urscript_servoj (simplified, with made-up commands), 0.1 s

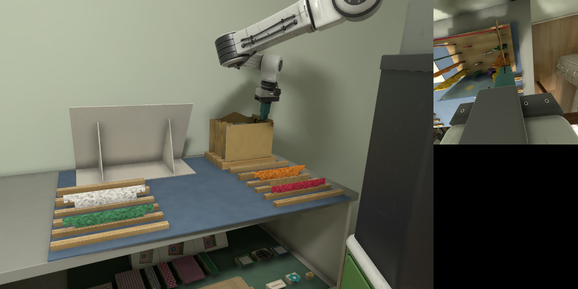R joints -65 70 94 90 -62 -80 -53, 825 147 199, 15 7 -99, 45 -89 0, 2. Torso joints 593. Base. Camera -505 316 427, 96 2 -26, 3 -100 3
servoj([-1.1370, 1.2191, 1.6388, 1.5635, -1.0893, -1.4017, -0.9320])
rq_move(250)
set_torso([0.593])
set_base([0.000, 0.000, 0.0000])

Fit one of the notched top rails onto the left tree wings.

servoj([-1.1352, 1.2186, 1.6387, 1.5588, -1.0929, -1.4033, -0.9290])
rq_move(223)
